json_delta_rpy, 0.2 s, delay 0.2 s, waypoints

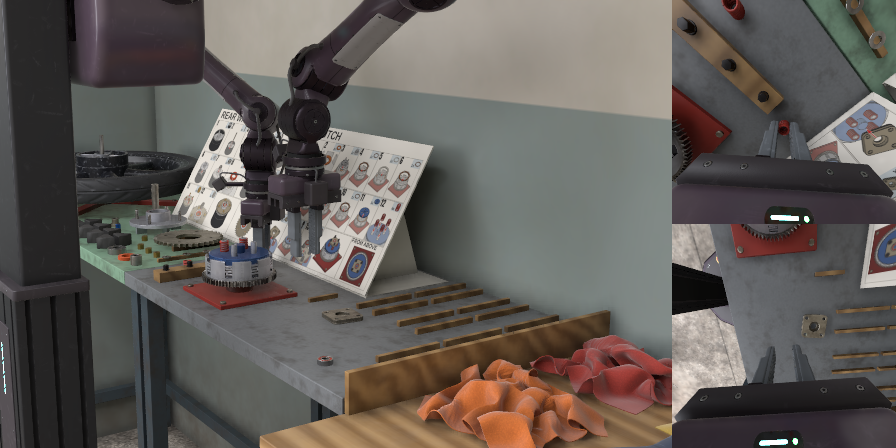R 288 -126 132, 0 0 -100, 100 1 0, 24. L 413 249 24, -1 0 -100, 76 65 0, 16. Base. Camera -521 -1466 508, 53 82 -21, 84 -54 0

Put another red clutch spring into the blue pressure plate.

{"right": {"position": {"x": -0.4, "y": -0.1, "z": 0.5}, "rotation": {"roll": 0.2, "pitch": 0.2, "yaw": -0.4}}, "left": {"position": {"x": -1.5, "y": -1.6, "z": 7.1}, "rotation": {"roll": 0.2, "pitch": -0.2, "yaw": -0.3}, "grip": 0.11}, "base": {"forward": 0.1, "left": 0.0, "turn_left": 0.0}}
